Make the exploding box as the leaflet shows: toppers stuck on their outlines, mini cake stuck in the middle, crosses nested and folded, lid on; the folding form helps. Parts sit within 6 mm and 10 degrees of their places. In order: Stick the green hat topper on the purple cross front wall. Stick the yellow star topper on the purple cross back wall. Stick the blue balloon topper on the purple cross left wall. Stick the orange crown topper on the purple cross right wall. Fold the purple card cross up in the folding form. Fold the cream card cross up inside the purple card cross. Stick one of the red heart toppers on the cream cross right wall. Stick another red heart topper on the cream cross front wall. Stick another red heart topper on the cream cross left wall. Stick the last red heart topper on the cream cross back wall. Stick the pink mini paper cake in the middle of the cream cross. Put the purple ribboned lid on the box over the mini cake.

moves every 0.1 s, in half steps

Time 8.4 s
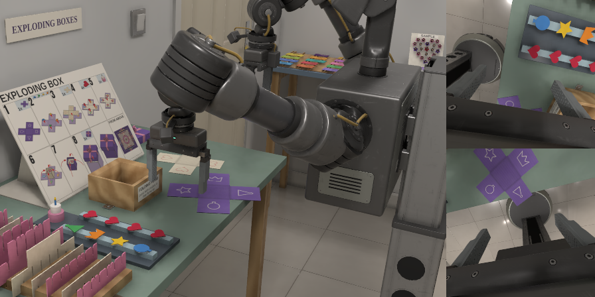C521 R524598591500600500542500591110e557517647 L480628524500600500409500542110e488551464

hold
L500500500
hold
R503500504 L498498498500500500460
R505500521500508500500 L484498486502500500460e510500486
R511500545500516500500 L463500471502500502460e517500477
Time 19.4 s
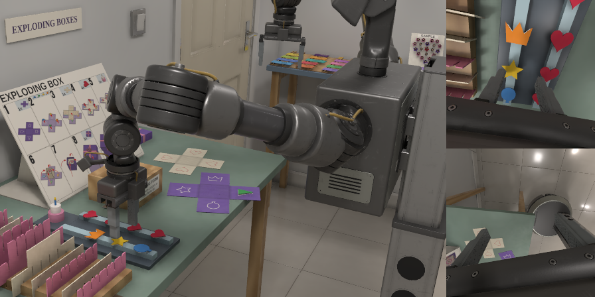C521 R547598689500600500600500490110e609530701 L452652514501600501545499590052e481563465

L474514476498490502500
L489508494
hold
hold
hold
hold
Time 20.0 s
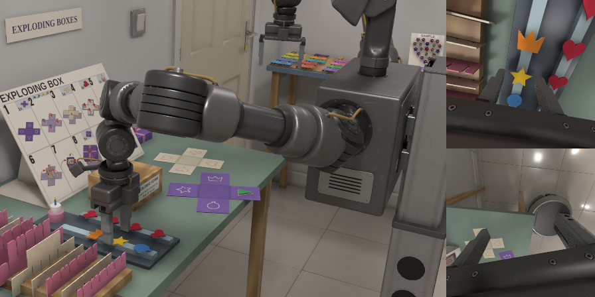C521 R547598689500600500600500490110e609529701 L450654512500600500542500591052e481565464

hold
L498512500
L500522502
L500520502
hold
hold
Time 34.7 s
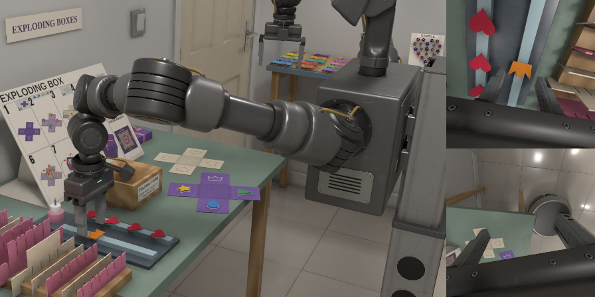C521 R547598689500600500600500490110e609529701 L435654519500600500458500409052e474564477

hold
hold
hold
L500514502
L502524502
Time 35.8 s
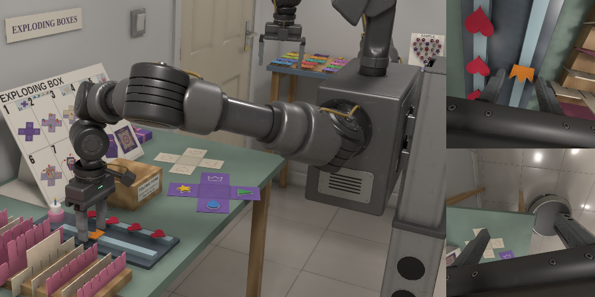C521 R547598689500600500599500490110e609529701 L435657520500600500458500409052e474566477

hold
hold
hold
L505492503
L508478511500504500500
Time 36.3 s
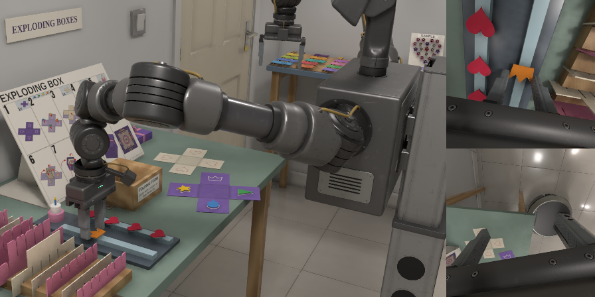C521 R547598689500600500599500490110e609529701 L435656520500600500458500409039e474566477

L523466535500512500500
L546462566500522500500
L564460594500532500500e497462545
L575460608500538500500e495458561
L580462614500540498500e494460572
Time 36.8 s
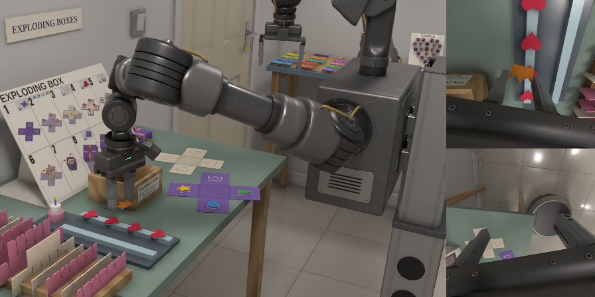C521 R547598689500600500599500490110e609529701 L449646540499600500437499423039e473558486

L580464616500540498500e496462581
L580468616502540498500e499462589
L582474619502542498500
L582490617502542500500
L582512617500542500500
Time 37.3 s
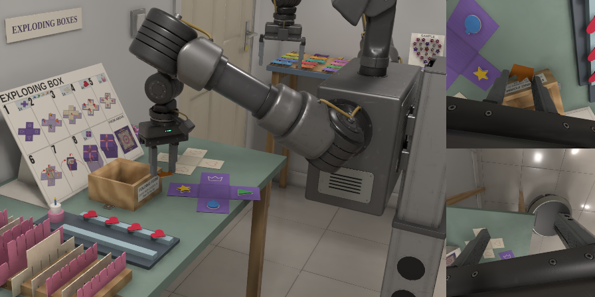C521 R548598689500600500600500490110e609529701 L470641570499600500413499451039e473549510

L580530618500540500500e502504625
L578540616502540498500e509512628
L578542614502540500500e517520627
L580544614502540500500e523530628
L577546610502538500500e531532625
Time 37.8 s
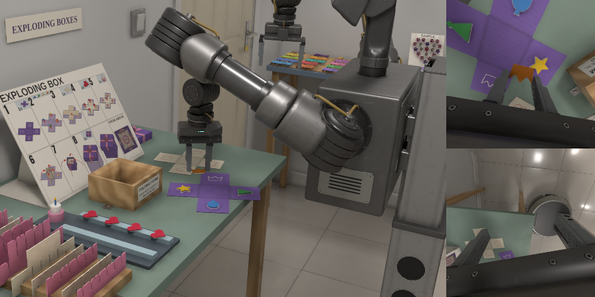C521 R547598689500600500599500490110e609529701 L491651600500600500401500485039e476553543

L567544599500534500500e537532614
L554540577500528500500e533530588
L534534550502518500500e520526556
L513524522502508500500
L503512506
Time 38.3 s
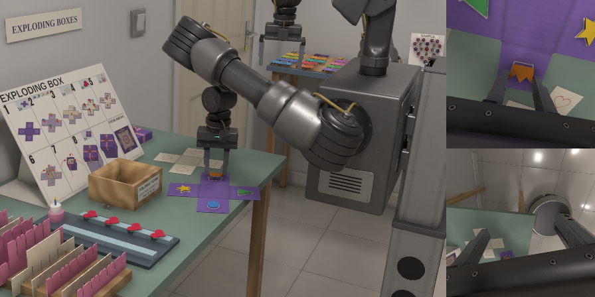C521 R548598689500600500600500490110e609529701 L501660614500600500400500502039e483560563

hold
hold
hold
L500508500500498500500
L498516498500496500500
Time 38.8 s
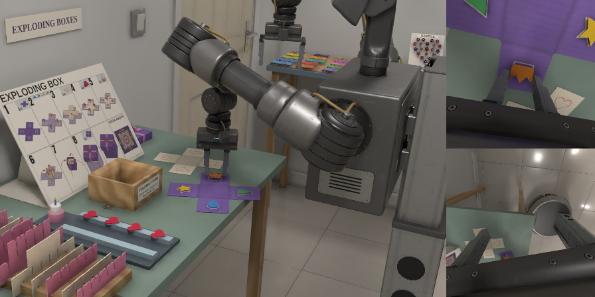C521 R548598689500600500600500490110e609529701 L501660615500600500400500502039e483561563

L498516498
L500510500
L500506500
L500504500
L500498500
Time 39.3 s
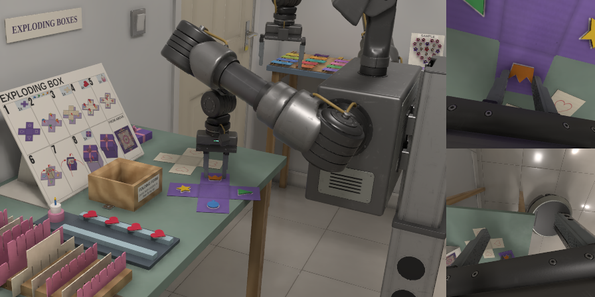C521 R548598689500600500600500490110e609529701 L500662614500600500400500500039e482562564

L500494500
L500494500
hold
hold
hold
hold
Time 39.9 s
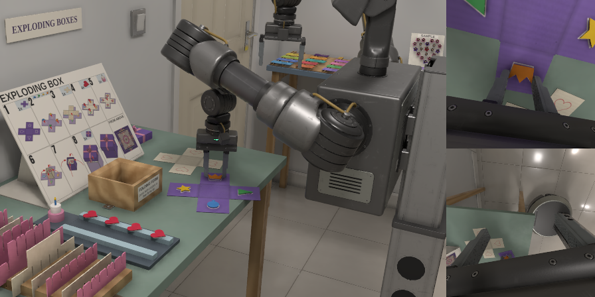C521 R548598689500600500599500490110e609529701 L500662615500600500400500500039e482562563

L500482500
L502466500
L502472498
L500492498
L500510500
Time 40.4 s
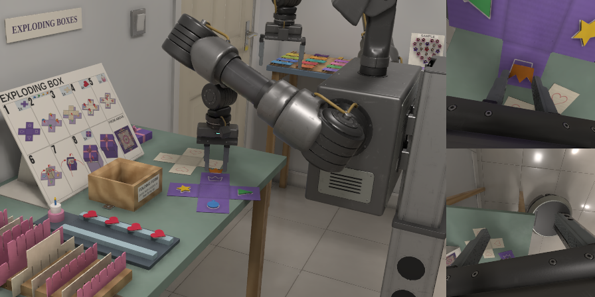C521 R548598689500600500600500490110e609529701 L501657614500600500400500500039e483559562

L498520502
L500516500
hold
hold
L500500500
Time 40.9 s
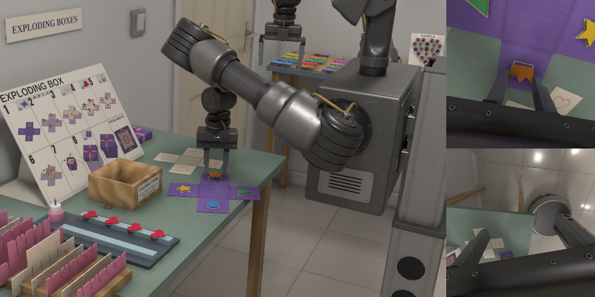C521 R548598689500600500600500490110e609529701 L500660614500600500400500500039e482561563

hold
L500506500
L500514500
L500518500
L500514498
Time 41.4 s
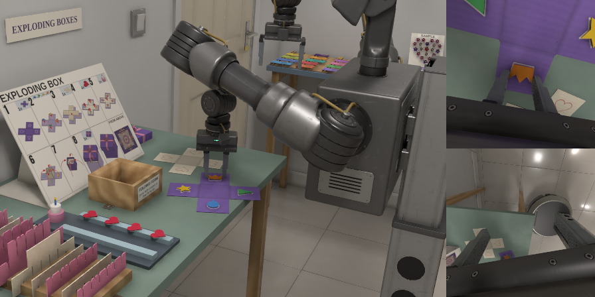C521 R547598689500600500600500490110e609529701 L500662615500600500400500500039e482563564

L500510498
hold
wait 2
L500502500
L500496500
L500492500
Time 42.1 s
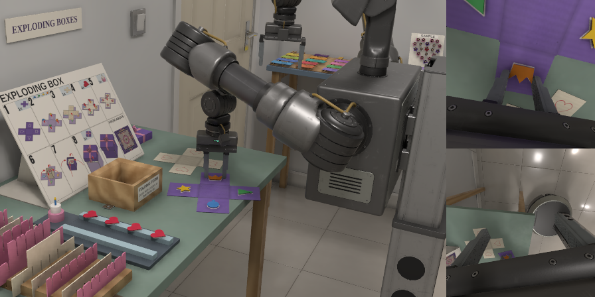C521 R548598689500600500600500490110e609529701 L500662615500600500400500500039e482563564

hold
hold
L500500498
hold
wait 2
L500500500500500500540
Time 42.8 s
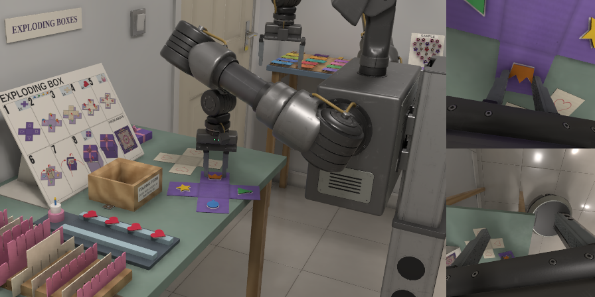C521 R547598689500600500600500490110e609529701 L500662615500600500400500500039e482562563

L500500500500500500540
L500500500500500500540
L500500500500500500540
L500500500500500500529
hold
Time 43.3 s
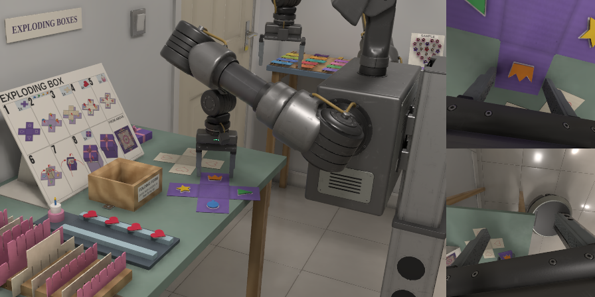C521 R547598689500600500600500490110e609529701 L500662615500600500400500500081e482562563

hold
hold
L501502496
L500510488500502500500e499498496
L500512488e497500494
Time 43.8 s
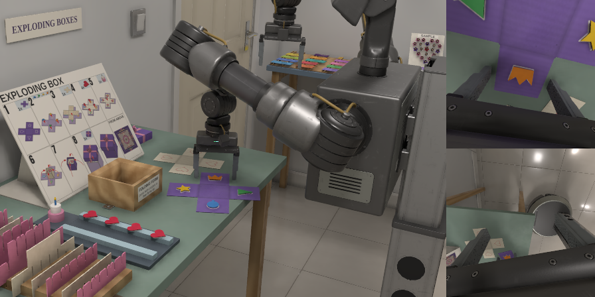C521 R547598689500600500600500490110e609529701 L500663614500600500400500501095e482562563

hold
L501504496
hold
hold
L499504496500502500483
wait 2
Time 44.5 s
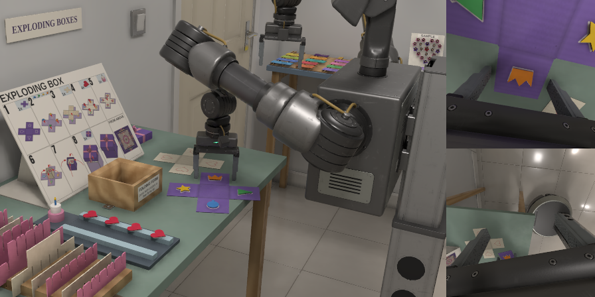C521 R548598689500600500599500490110e609530701 L500663613500600501400500502095e481562562

hold
hold
hold
L502500498498500500497
L504492497498500500497
L506478497500500500497
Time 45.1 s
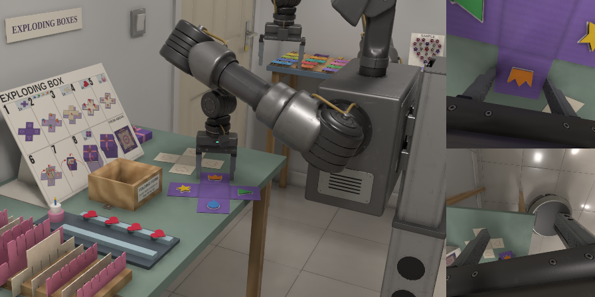C521 R547598689500600500600500490110e609530701 L501662613500600500400500502080e482562562

L512460496
L519442493
L529426488
L532414481e520434473
L527406476500504500500e523428464
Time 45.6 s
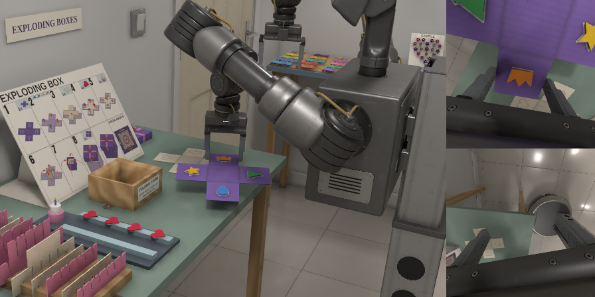C521 R547598689500600500600500490110e609529701 L506644610500600501400500502080e485551558

L498420472500510500500
L451446469498518500500
L414476468498524498500
L397492471500526498500
L397500471500526500500
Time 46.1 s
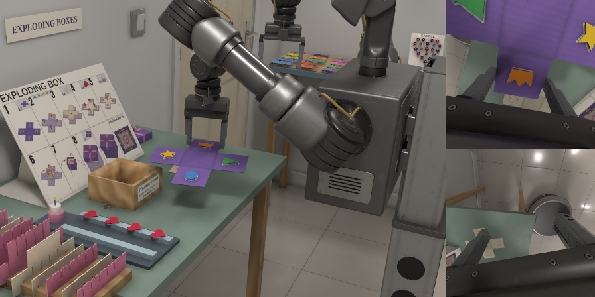C521 R547598689500600500599500490110e609529701 L493635603500600500402500518080e483543545

L397500471500524502500e487500464
L397500475500524502500e490500473
L396500477500524500500e491504481
L399506487500520500500
L405514500500514502500
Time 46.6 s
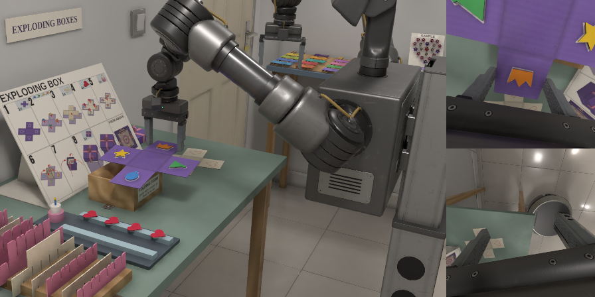C521 R548598689500600500600500490110e609530701 L466635597501600500407501538080e480544538

L421520512500508502500
L440524519
L464524517
L481520511
L492514503
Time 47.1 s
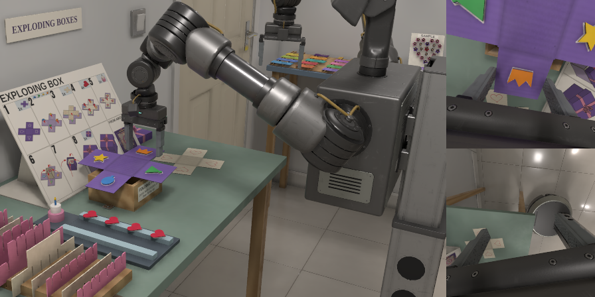C521 R547598689500600500599500490110e609529701 L453640600500600500409500541080e478551545

hold
hold
hold
hold
hold
L502516500
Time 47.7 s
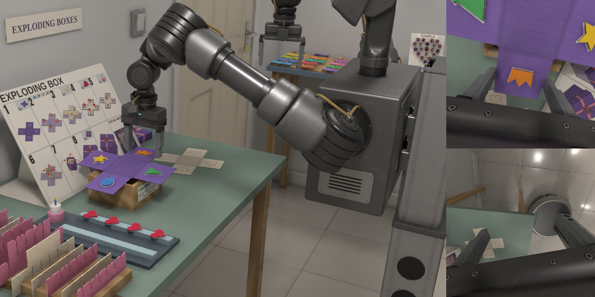C521 R547598689500600500600500490110e609529701 L452641600500600501409500541080e478551545

L502530500
L500526500
hold
L500500500
hold
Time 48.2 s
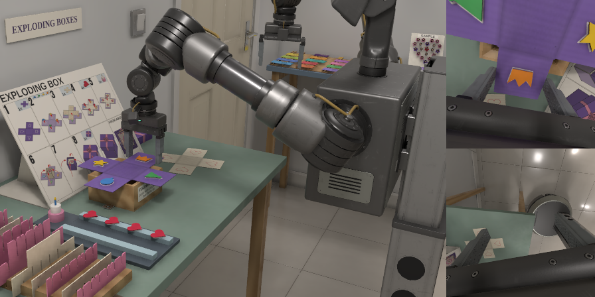C521 R547598689500600500600500490110e609529701 L452646600500600500409500541080e476554545

hold
L500500498500500500512
hold
L500500500
hold
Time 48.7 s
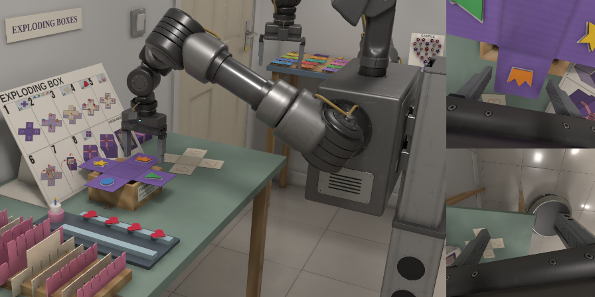C521 R547598689500600500600500490110e609529701 L452646600500600500409500541092e476554545

hold
hold
L505492503
L510478513500498500500
L530470536500494500500
L555470569500488500500e533484556
